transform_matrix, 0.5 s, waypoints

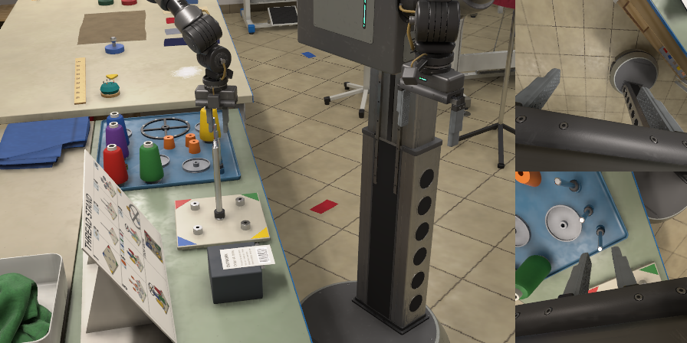R 340 -277 150, 0 0 -100, -70 71 0, 30. L 367 478 411, 0 0 -100, 0 -100 0, 110. Base. Camera 1360 1268 984, -53 -71 -47, -79 61 -3
right matrix: -0.715 -0.699 0.001 0.340 -0.699 0.715 -0.001 -0.277 0.000 -0.001 -1.000 0.150; gripper: 0.030
left matrix: 1.000 0.000 0.000 0.367 0.000 -1.000 -0.001 0.478 0.000 0.001 -1.000 0.411; gripper: 0.110
base: 0.000 0.000 0.000

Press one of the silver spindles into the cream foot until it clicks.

right matrix: -0.715 -0.699 0.001 0.341 -0.699 0.715 0.000 -0.278 -0.001 -0.001 -1.000 0.084
left matrix: 1.000 0.000 0.000 0.367 0.000 -1.000 0.000 0.478 0.000 0.000 -1.000 0.412
